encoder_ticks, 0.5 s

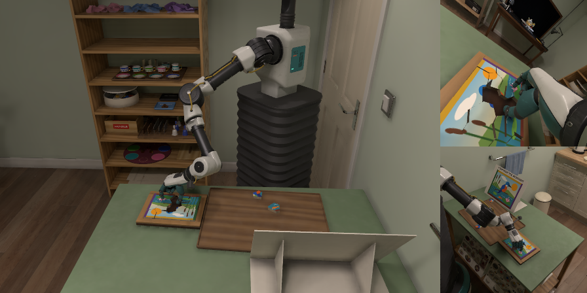R joints -40 57 85 26 -87 148, 41 -667 39, -17 -14 -98, -73 -64 22, 33, tips 15 13 124, 15 80 125, 7 44 74, -10 41 66, -21 39 60. Torso joints 446. Base. Camera 1072 -1161 898, -71 52 -48, 59 81 -1
1590,2692,3018,2349,1056,3728,33,15,13,124,15,80,125,7,44,74,-10,41,66,-21,39,60,446,0,0,2048

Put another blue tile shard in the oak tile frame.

1516,2770,3074,2425,1069,3791,33,15,13,124,15,80,125,7,44,74,-10,41,66,-21,39,60,446,0,0,2048
